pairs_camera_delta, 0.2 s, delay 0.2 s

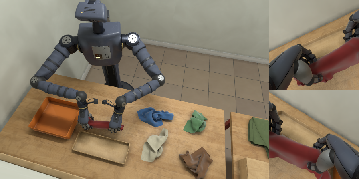R -299 239 1176, 23 55 80, -17 83 -52, 39, tips 14 16 125, 21 69 126, 4 72 127, -13 63 121, -28 63 109. L -158 255 1162, -22 49 84, 17 -83 53, 39, tips 17 -10 124, 21 -63 125, 4 -64 127, -13 -63 123, -28 -59 110. Base. Camera 1219, -1 -53 -85

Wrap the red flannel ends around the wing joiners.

R: position x=+5 y=+32 z=-20 rotation rx=-0.2 ry=+2.8 rz=+4.4 grip=-15 thumb thumb_x=+2 thumb_y=+25 thumb_z=-5 index index_x=-1 index_y=-13 index_z=-4 middle middle_x=+0 middle_y=-11 middle_z=-3 ring ring_x=+0 ring_y=-2 ring_z=+0 | L: position x=+3 y=+43 z=-27 rotation rx=-0.2 ry=+2.5 rz=+4.2 grip=-15 thumb thumb_x=+0 thumb_y=-29 thumb_z=-5 index index_x=-1 index_y=+9 index_z=-3 middle middle_x=+1 middle_y=+10 middle_z=-3 ring ring_x=+1 ring_y=+6 ring_z=-2 little little_x=+0 little_y=-1 little_z=+0 | base forward=+0 left=+0 turn_left=+0.0
